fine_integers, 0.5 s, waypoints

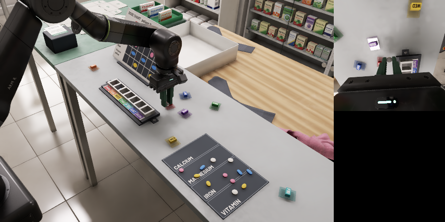R 682 -106 57, 0 0 -100, -99 11 0, 15. Base. Camera 80 -722 729, 54 55 -64, 71 -70 -1
68151,-10577,5730,20992,-23348,-13,1516,0,0,0

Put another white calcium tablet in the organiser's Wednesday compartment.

65724,4452,5627,20995,-23335,-23,1245,-1,1,0
